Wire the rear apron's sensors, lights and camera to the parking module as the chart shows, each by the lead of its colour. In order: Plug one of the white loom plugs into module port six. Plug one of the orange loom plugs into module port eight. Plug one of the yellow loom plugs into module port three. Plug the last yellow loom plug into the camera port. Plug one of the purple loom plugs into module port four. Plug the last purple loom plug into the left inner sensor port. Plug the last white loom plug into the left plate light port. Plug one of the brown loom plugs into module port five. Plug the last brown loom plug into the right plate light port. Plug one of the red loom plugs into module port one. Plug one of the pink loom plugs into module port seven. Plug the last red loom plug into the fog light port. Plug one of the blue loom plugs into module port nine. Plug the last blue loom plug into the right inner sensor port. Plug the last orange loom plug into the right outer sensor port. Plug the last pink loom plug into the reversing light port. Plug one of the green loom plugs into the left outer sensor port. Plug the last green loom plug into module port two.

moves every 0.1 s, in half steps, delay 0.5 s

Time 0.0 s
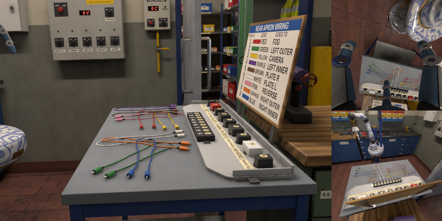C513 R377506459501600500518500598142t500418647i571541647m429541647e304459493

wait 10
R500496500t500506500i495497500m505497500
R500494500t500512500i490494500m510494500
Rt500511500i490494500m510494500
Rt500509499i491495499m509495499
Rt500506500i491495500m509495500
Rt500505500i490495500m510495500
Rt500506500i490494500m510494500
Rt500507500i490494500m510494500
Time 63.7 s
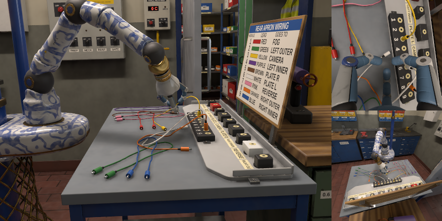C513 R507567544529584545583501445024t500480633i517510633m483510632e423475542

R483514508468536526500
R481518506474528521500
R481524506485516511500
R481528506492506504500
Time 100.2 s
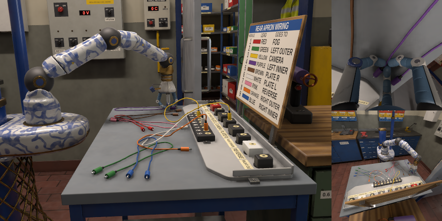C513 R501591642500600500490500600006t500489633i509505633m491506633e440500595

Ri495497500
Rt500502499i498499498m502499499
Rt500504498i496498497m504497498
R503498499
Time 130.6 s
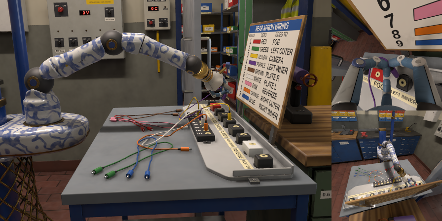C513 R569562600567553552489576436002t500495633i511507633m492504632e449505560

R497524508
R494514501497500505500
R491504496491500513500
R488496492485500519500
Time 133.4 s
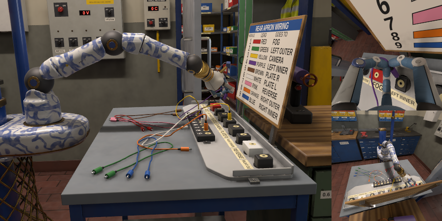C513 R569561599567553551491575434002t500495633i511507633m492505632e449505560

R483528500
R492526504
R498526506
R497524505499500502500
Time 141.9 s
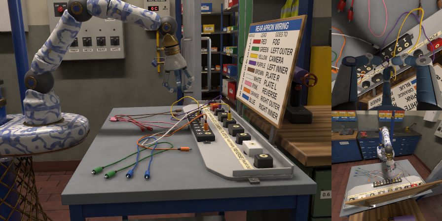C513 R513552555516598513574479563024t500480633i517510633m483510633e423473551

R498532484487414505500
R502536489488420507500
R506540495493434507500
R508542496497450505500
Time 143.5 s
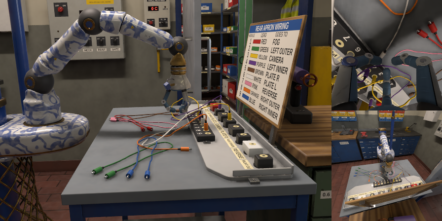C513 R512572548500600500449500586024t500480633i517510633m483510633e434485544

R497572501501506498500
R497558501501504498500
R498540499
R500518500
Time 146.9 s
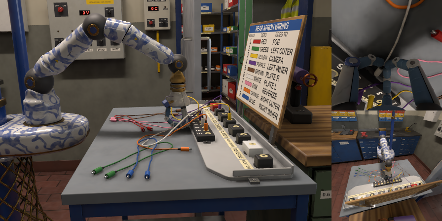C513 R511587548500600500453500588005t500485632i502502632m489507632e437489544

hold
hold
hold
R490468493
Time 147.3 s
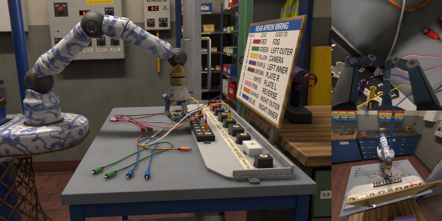C513 R511583548500600500453500588005t500485632i502502632m489507632e436488544

R482436488500502500500
R485420487502518497500
R497422493507536493500t500503499i498498498m502498499
R513430502514552490500i497497498
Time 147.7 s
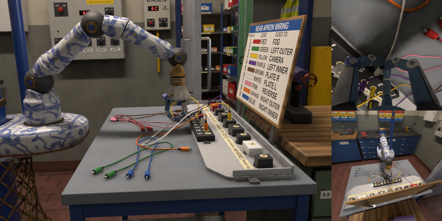C513 R511582548500600500453500588004t500485632i502502632m489507632e436488544

R527442511518566488500
R538458519523576487500
R542470524527580489500
R542480524530582491500t500503498m503498498
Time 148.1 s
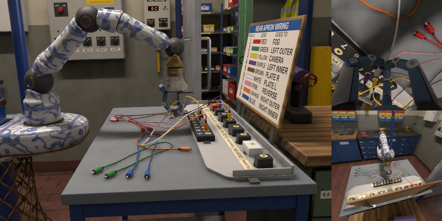C513 R509569546502600501462500592004t500485632i502502632m489507632e429480544

R544486525534580492500t500504498i496497497
R541490525538578494500
R539492524540578498500
R537494523543576500500
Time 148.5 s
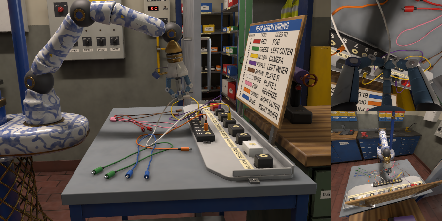C513 R515558549515598512511486598004t500485633i502502633m489507632e427478545

R537494523547574503500
R539494524550572505500
R541494525552570506500
R542492527555568508500
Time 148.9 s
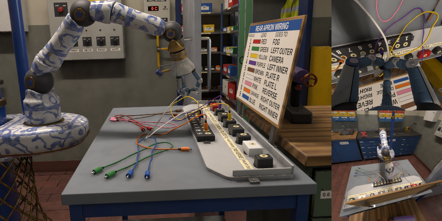C513 R525555555530592524562462568003t500486633i502502633m490507632e427478546

R542490527556564509500
R549488528560560512500
R552486530559556513500
R556488531554548513500
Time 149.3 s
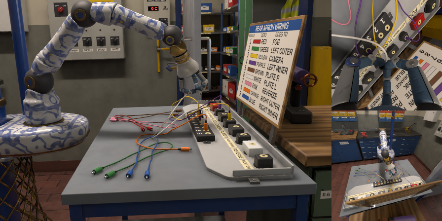C513 R534553560544583535586450509003t500486633i502502633m490507632e428479545

R559492531544536510500
R568510532530524506500
R574528533518514502500
R566546528
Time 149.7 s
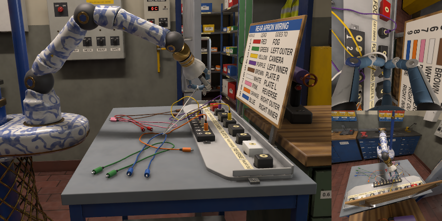C513 R544550567556570544580467450003t500486633i502502633m490507632e432483545

R548556518501502498500
R531550511
R520540506
R509522501t500503499i497497498m502498499
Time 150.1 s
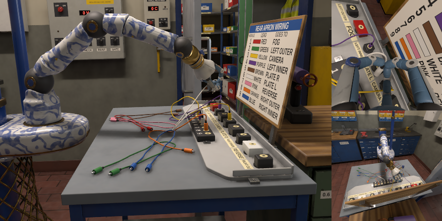C513 R558551574562561549567491426003t500486633i502502633m490507632e442494548

hold
hold
R500500500
hold
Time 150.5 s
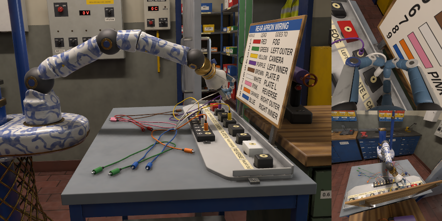C513 R568561578563560549565493425003t500486633i502502633m490507632e449507550

R500500500501500498500
R498506496507498486500
R496510492511496476500
R494506491510498482500
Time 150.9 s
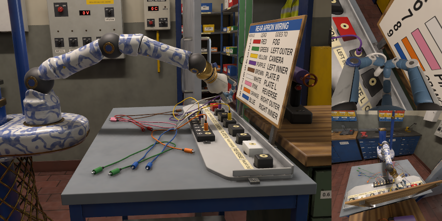C513 R568563578563560549565492425003t500486633i502502633m490507632e449507550

R497500498
hold
hold
hold
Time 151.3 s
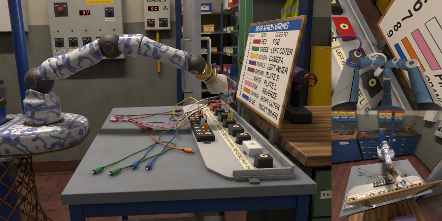C513 R568564577567554551565491425003t500486633i502502633m490507632e448507544

hold
R490506490
R481512482
R489514485
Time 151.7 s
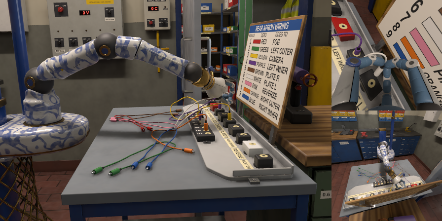C513 R568564577569549553565489425003t500486633i502502633m490507633e447507542

R500518493
R507524497
R508522496499498502500
R503514495494500505500
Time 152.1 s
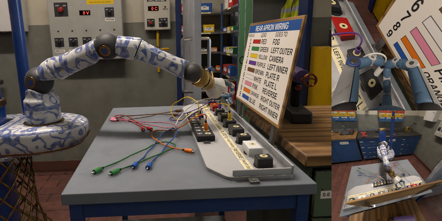C513 R566565575569549553565489425003t500486633i502502633m490507633e446506539

R497506493489500512500
R490498490484500520500
R487496487480500525500
R486498485478500529500i496497497m503498498
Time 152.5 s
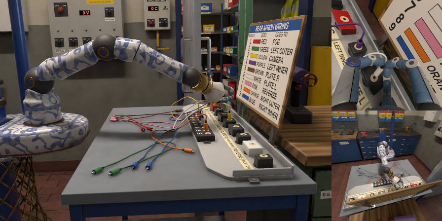C513 R566570573569549553565490425003t500486633i502502633m490507633e448510539

R486500485478500529500t500504498
R487502487478502529500i496496496
R489502488481502524500
R493504493488500514500
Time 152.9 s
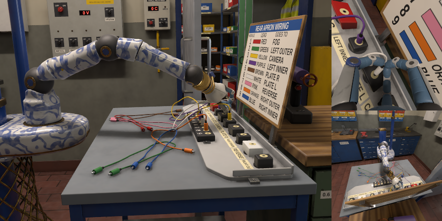C513 R565570572563561549567490426004t500486633i502502633m490507633e449507547

hold
R498504499
R500504500499500502500
hold
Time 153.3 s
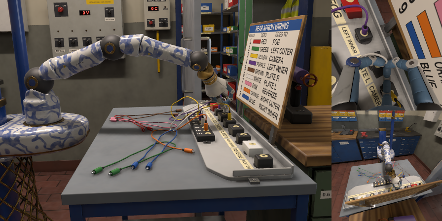C513 R562570569549579538568492427003t500486633i502502633m490506632e451511554

hold
hold
R500508500t500505497i495496496m505497497
R500514500t500508495i491493492m509495494
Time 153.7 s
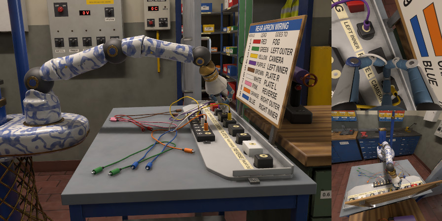C513 R561570568546582535569493428003t500486633i501502633m490506632e452513555

R502520497t500511493i487491488m513492490
R505524496
R507526500
R508530503
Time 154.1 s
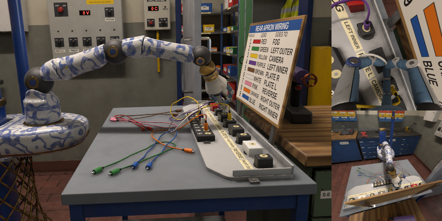C513 R561570568545582535569493428003t500486633i501502633m490506632e452513555

R503530507
R500530507
R496528502
R495526497
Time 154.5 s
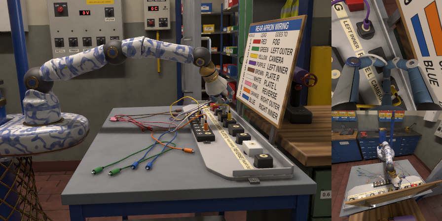C513 R562571568546582535569493428002t500486632i501502632m491505631e453515555

R499526494
R503524492
R506524495
R507524500
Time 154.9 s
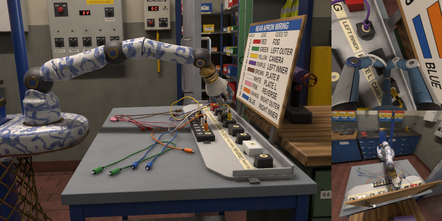C513 R561572569546582535569492428001t500487631i501502631m492505631e452514556

hold
R502524501
hold
hold
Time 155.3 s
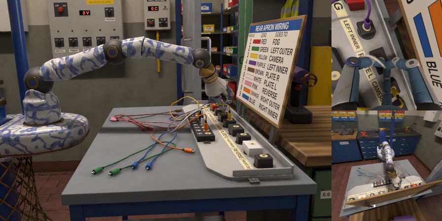C513 R561572568546582535569492428000t500487631i501501631m491505630e452514555

hold
R503510499t500509496i489493492m509495494
R503500499t500507497i491494494m507496496
R503496499t500506497i492495495m506497497
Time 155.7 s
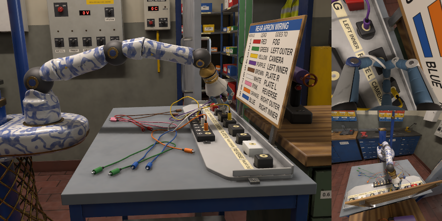C513 R561572568546582535569493428000t500487631i501501631m491505630e453514555

R502494501t500505497i493496496m505498497
Rt500502497i499499497m502500498
Rt500497499i509505500m497503500
R498500499t500494500i515509500m493505501
Rt500493501i515509501
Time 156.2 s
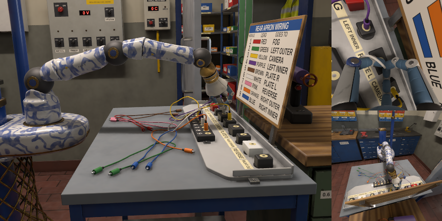C513 R562572568545582535569493428000t500487632i501500631m491504631e453514555

Ri509506501
Ri504502501
hold
Rt500500499
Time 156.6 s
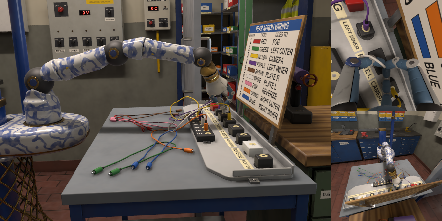C513 R562571568545582535569493428006t500485632i505503631m489506631e453514555

R500498500
R497494498t500501500
R482478488
R458460476
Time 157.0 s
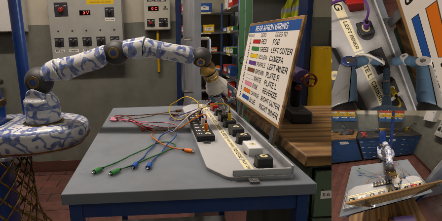C513 R562571568545582535569493428024t500479633i517510632m483509632e452514555

R429452466
R412454459m499501500
R408464457
R418476464
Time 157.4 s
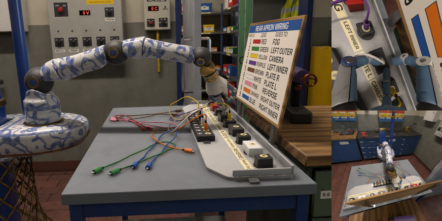C513 R561571568545582535569493428023t500480632i517510633m483509632e451510555

R451488479
hold
hold
hold
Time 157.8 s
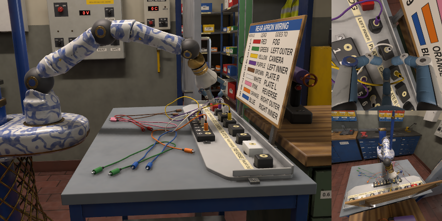C513 R546561560546582535568492427024t500480633i517510633m483510632e437487550

hold
B500499500
B500492500
B501478500
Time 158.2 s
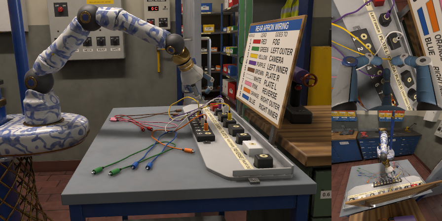C513 R537559556546582535569492428024t500480633i517510633m482510632e432482549

B501465501
B501459501
B501460501
B502467501
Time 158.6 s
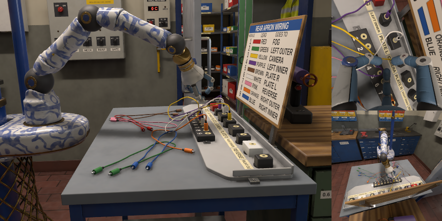C513 R537559556545582535569493428024t500480633i517510633m482510632e433482548

B501479500
hold
R498498503
hold
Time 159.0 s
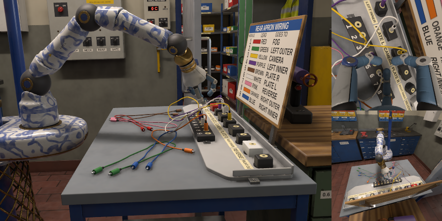C513 R538559541545582535569493428024t500480633i517510633m482510632e434482532

hold
hold
hold
R505474511t500502500i498499500m502499500
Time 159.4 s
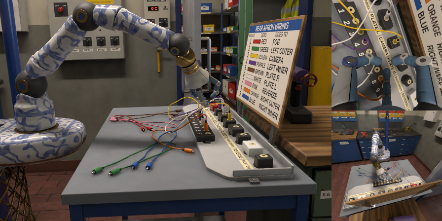C513 R539559534545582535569493428024t500480633i517510633m482510632e434482527

R514450526t500501499i498499499m502499499
R529452556t500503498i496498498m504498498
R545470584t500499500i499500500m500499500
R553488597t500501500i498499499m502499499
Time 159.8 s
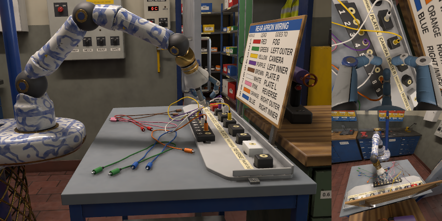C513 R539559534545582535569493428024t500480633i517510633m482510632e434482527

R551498595t500501501i500500501m500500501
R542518580499502497500t500501500i499499500m501499500
R533534559t500501501i501500501m500500501
R520540535
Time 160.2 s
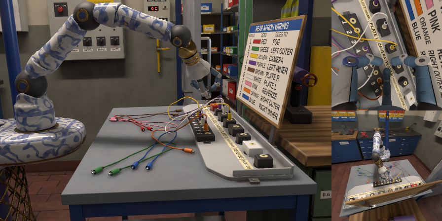C513 R543550543545582535569493428019t500482631i514508631m485509631e437484533

R509538516
R502524504
hold
hold
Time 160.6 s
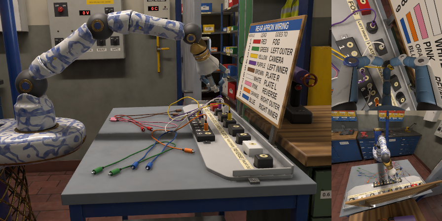C513 R553552562545582534568492428017t500483632i514508632m485508632e445493542

hold
hold
hold
R507514507
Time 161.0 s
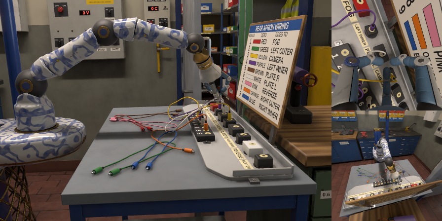C513 R555559565546582534568492427018t500483633i515508632m485508632e446495543

R514526512502498501500
R515524510
R510516507500500500500
R509518508
R514526512
R517530511
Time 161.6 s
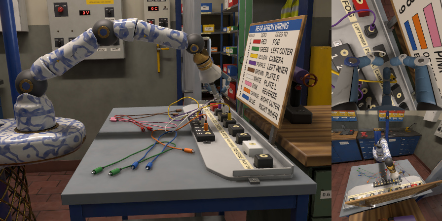C513 R556560566546582534568492427018t500483633i515508632m485508632e448498543

R515526510
R508520506
R502514501t500503499i498499500m502499500
Rt500505500i496498500m504498500
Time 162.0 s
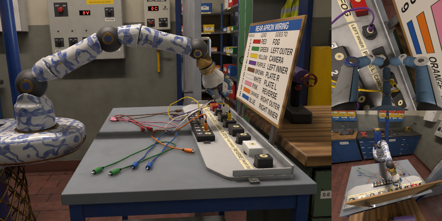C513 R559565568545582535569493428018t500483633i515508632m485508632e450504544

Ri496498500m504498500
Rt500504500i496498500m504498500
Rt500505500i496498500m504498500
Rt500505500i496498500m504497500
